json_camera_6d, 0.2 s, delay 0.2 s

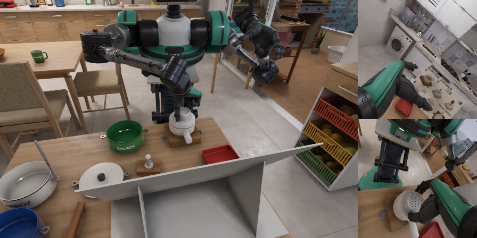R 16 -23 711, -3 80 60, 47 -51 72, 61, tips 16 9 124, 24 86 125, 6 84 125, -10 41 62, -21 40 56. L 221 -203 568, -53 70 -48, -85 -38 37, 96, tips 15 12 123, 24 -105 124, 6 -106 125, -10 -41 67, -21 -39 60. Base. Camera 508, 2 -81 -59
{"right": {"position": [0.016, -0.023, 0.711], "rotation": [-0.882, -0.306, 0.358, 0.470, -0.514, 0.718], "gripper": 0.061, "thumb": [0.016, 0.009, 0.124], "index": [0.024, 0.086, 0.125], "middle": [0.006, 0.084, 0.125], "ring": [-0.010, 0.041, 0.062], "little": [-0.021, 0.040, 0.056]}, "left": {"position": [0.221, -0.203, 0.568], "rotation": [-0.074, -0.605, -0.793, -0.847, -0.382, 0.369], "gripper": 0.096, "thumb": [0.015, 0.012, 0.123], "index": [0.024, -0.105, 0.124], "middle": [0.006, -0.106, 0.125], "ring": [-0.010, -0.041, 0.067], "little": [-0.021, -0.039, 0.060]}, "base": [0.000, 0.000, 0.000]}

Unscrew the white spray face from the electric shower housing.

{"right": {"position": [0.016, -0.023, 0.712], "rotation": [-0.199, -0.593, 0.780, 0.979, -0.089, 0.182], "gripper": 0.059, "thumb": [0.015, 0.010, 0.124], "index": [0.024, 0.083, 0.125], "middle": [0.006, 0.084, 0.125], "ring": [-0.010, 0.041, 0.065], "little": [-0.021, 0.040, 0.058]}, "left": {"position": [0.221, -0.203, 0.569], "rotation": [-0.074, -0.605, -0.793, -0.848, -0.381, 0.369], "gripper": 0.096, "thumb": [0.015, 0.012, 0.123], "index": [0.024, -0.105, 0.124], "middle": [0.005, -0.106, 0.125], "ring": [-0.010, -0.040, 0.067], "little": [-0.021, -0.039, 0.059]}, "base": [0.000, 0.000, 0.000]}
